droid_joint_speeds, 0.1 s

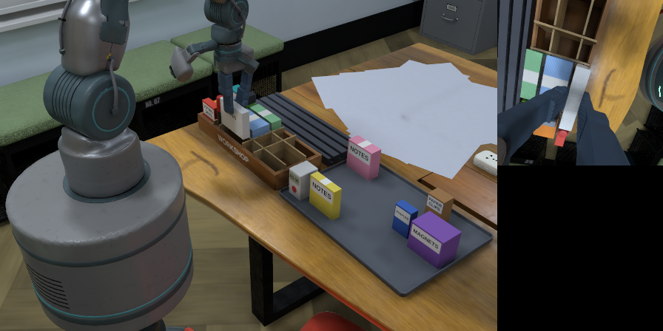R joints 4 20 132 1 29 -74, 419 -21 895, -1 1 -100, -93 36 1, 20. Torso joints 162. Base. Camera -513 -756 1556, 66 48 -58, 57 -82 -3

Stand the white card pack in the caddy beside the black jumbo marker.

[-0.01, 0.03, 0.01, 0.00, -0.04, 0.01, 0.82, 0.000, 0.000, 0.000, 0.00]
